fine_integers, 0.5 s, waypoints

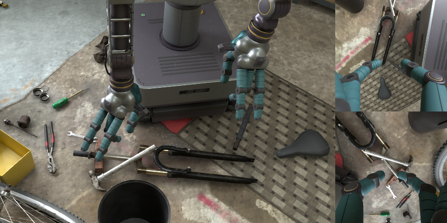R 510 -338 247, 14 -1 -99, 61 -78 9, 38, tips 0 -34 232, 37 164 207, 0 31 234, -37 165 206. L 501 63 441, 1 -21 -98, -100 -5 0, 60, tips 0 46 232, 37 -164 206, 0 -43 235, -37 -164 207. Camera 1372 -420 1402, -62 18 -76, 20 98 7
50954,-33772,24672,29094,10101,1984,3751,0,-3450,23212,3685,16383,20680,0,3132,23445,-3685,16456,20614,50116,6347,44133,21656,-20612,2304,6045,0,4555,23214,3685,-16407,20641,0,-4320,23502,-3685,-16417,20660

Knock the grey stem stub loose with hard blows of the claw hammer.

50891,-30634,24591,26742,15341,1770,3829,0,-3589,23085,3685,16436,20640,0,3174,23457,-3685,16468,20671,50099,6298,44122,21652,-20618,2305,6111,0,4578,23208,3685,-16392,20691,0,-4355,23494,-3685,-16413,20664
